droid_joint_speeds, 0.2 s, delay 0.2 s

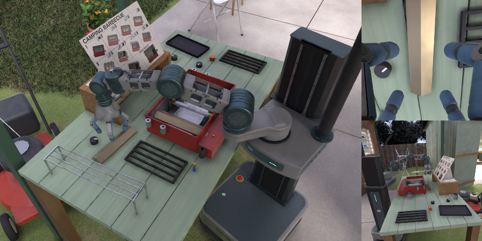R joints 30 27 63 45 0 73 -111, 496 -528 113, 0 0 -100, 59 81 0, 92, tips 0 -55 157, 55 0 157, 0 55 157, -55 0 157. Torso joints 585. Base. Camera 961 380 1167, -49 -50 -72, -71 71 -1

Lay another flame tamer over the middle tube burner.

[0.00, 0.01, 0.21, 0.06, 0.00, -0.27, 0.00, 0.43, 0.000, 0.000, 0.000, 0.000, 0.000, 0.000, 0.000, 0.000, 0.000, 0.000, 0.000, 0.000, 0.000, 0.000, 0.000, 0.00]
